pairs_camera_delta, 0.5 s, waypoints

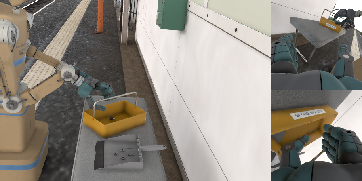R -166 62 1770, 72 59 37, 44 -80 41, 47, tips 0 -41 181, 43 32 184, 14 32 184, -14 32 184, -43 32 184. L -395 -59 2279, 65 47 -60, -60 -16 -78, 156, tips 0 97 180, 43 -93 183, 14 -93 183, -14 -93 183, -43 -93 183. Camera 841, 9 -93 -36

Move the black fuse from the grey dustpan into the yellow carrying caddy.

R: position x=-32 y=-81 z=-17 rotation rx=+0.3 ry=-4.5 rz=+1.6 grip=-5 thumb thumb_x=+0 thumb_y=+5 thumb_z=+0 index index_x=+0 index_y=+0 index_z=+0 middle middle_x=+0 middle_y=+0 middle_z=+0 ring ring_x=+0 ring_y=+0 ring_z=+0 little little_x=+0 little_y=+0 little_z=+0 | L: position x=+0 y=+0 z=+0 rotation rx=+0.1 ry=+0.0 rz=+0.0
